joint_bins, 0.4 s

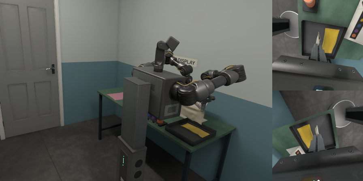R joints 110 13 -108 109 -71 14 95, 472 -92 1082, 0 0 -100, -100 0 0, 3. L joints 112 16 -111 113 -68 14 95, 469 118 1081, 0 0 -100, 100 1 0, 3. Torso joints 827. Base. Camera -743 -957 1636, 52 80 -30, 85 -53 7

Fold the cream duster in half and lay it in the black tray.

128 128 128 128 128 128 128 9 128 128 128 128 128 128 128 12 128 128 128 144
